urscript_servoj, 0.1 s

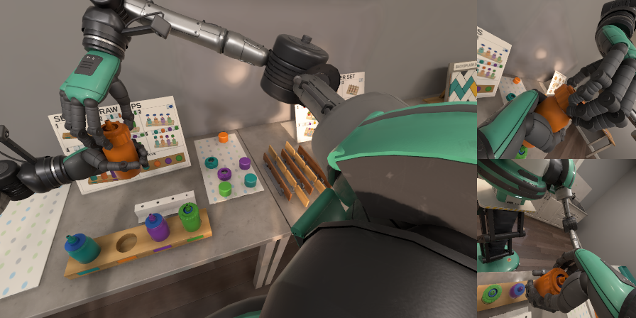R joints 94 39 -76 80 127 -95 -73, 451 -106 394, 0 4 -100, -51 86 4, 51, tips 15 14 125, 21 79 125, 4 82 126, -13 77 122, -28 77 109. L joints 55 14 -55 67 131 -68 7, 430 -122 332, -81 -58 -9, -59 81 3, 12, tips 15 -27 122, 21 -59 124, 4 -48 122, -12 -55 120, -28 -68 109. Torso joints 392. Base. Head -44 42. Camera 67 -58 616, 52 -52 -68, -70 -72 1
servoj([1.6326, 0.6813, -1.3246, 1.3981, 2.2239, -1.6518, -1.2656]) # right
rq_move(119) # right
set_thumb([0.015, 0.014, 0.125]) # right
set_index([0.021, 0.079, 0.125]) # right
set_middle([0.004, 0.082, 0.126]) # right
set_ring([-0.013, 0.077, 0.122]) # right
set_little([-0.028, 0.077, 0.109]) # right
servoj([0.9643, 0.2504, -0.9575, 1.1743, 2.2827, -1.1880, 0.1237]) # left
rq_move(223) # left
set_thumb([0.015, -0.027, 0.122]) # left
set_index([0.021, -0.059, 0.124]) # left
set_middle([0.004, -0.048, 0.122]) # left
set_ring([-0.012, -0.055, 0.120]) # left
set_little([-0.028, -0.068, 0.109]) # left
set_torso([0.392])
set_base([0.000, 0.000, 0.0000])
set_head([-0.7731, 0.7412])

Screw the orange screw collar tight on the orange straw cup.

servoj([1.6706, 0.8461, -1.3704, 1.6287, 2.1484, -1.3562, -0.8398]) # right
rq_move(159) # right
set_thumb([0.016, 0.018, 0.124]) # right
set_index([0.021, 0.077, 0.125]) # right
set_middle([0.004, 0.079, 0.125]) # right
set_ring([-0.013, 0.075, 0.122]) # right
set_little([-0.028, 0.076, 0.109]) # right
servoj([0.9424, 0.3119, -0.9757, 1.2836, 2.2821, -1.0584, 0.1600]) # left
rq_move(255) # left
set_thumb([0.016, -0.053, 0.115]) # left
set_index([0.020, -0.046, 0.120]) # left
set_middle([0.004, -0.047, 0.121]) # left
set_ring([-0.011, -0.051, 0.119]) # left
set_little([-0.027, -0.066, 0.108]) # left
set_torso([0.389])
set_base([0.000, 0.000, 0.0001])
set_head([-0.7711, 0.7412])
